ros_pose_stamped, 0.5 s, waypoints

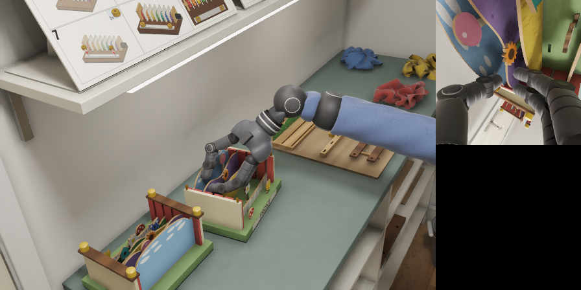R 926 -598 933, 74 2 -67, -45 75 -48, 17, tips 0 -21 176, 15 18 177, -15 19 178. Base. Camera 1041 322 1595, -12 -84 -52, -98 19 -7
pose: {position: {x: 0.9261, y: -0.5977, z: 0.9331}, orientation: {x: -0.327, y: 0.854, z: -0.137, w: 0.381}}
gripper: {position: 0.0173}
thumb: {thumb_x: 0.0000, thumb_y: -0.0215, thumb_z: 0.1755}
index: {index_x: 0.0152, index_y: 0.0177, index_z: 0.1775}
middle: {middle_x: -0.0152, middle_y: 0.0190, middle_z: 0.1784}
base: {forward: 0.0000, left: 0.0000, turn_left: 0.000}

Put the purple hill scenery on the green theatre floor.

pose: {position: {x: 0.9179, y: -0.5947, z: 0.9531}, orientation: {x: -0.327, y: 0.856, z: -0.134, w: 0.378}}
gripper: {position: 0.0180}
thumb: {thumb_x: 0.0000, thumb_y: -0.0204, thumb_z: 0.1766}
index: {index_x: 0.0152, index_y: 0.0201, index_z: 0.1788}
middle: {middle_x: -0.0152, middle_y: 0.0189, middle_z: 0.1785}
base: {forward: 0.0000, left: -0.0001, turn_left: 0.000}
